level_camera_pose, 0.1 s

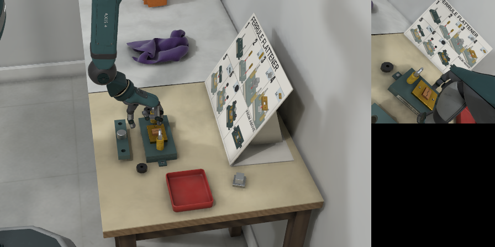R -98 1052 1276, 0 100 0, 98 0 19, 41, tips 15 8 124, 15 85 125, 7 43 74. Base. Camera 1129, 1 64 77, 100 -2 0
R476763569500600500598500519041t500500500i500500500m500500500 B500500500

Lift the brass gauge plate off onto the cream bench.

R482768570500600500598500519042i499500500
